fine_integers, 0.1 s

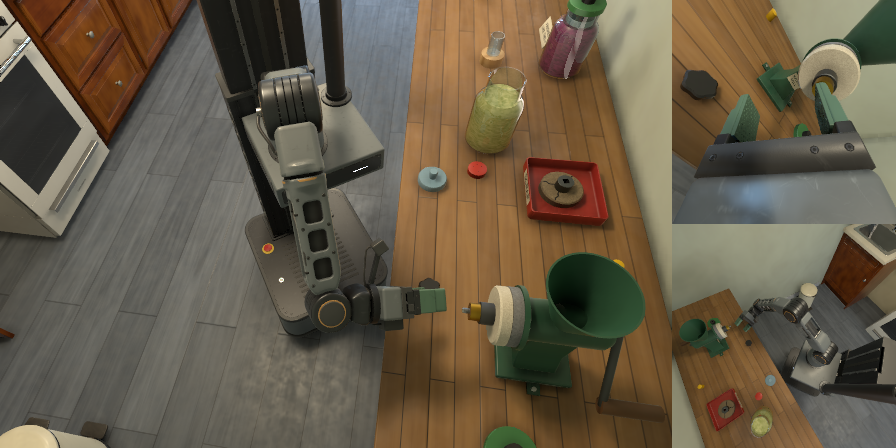R 614 49 150, 26 94 -24, 50 9 86, 70. Base. Camera 836 -194 890, -51 18 -84, 41 91 -5
61357,4879,14951,-8627,-22194,-18519,6979,0,0,0

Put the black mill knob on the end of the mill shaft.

60240,5319,13922,-8922,-24081,-16960,6979,4,0,1
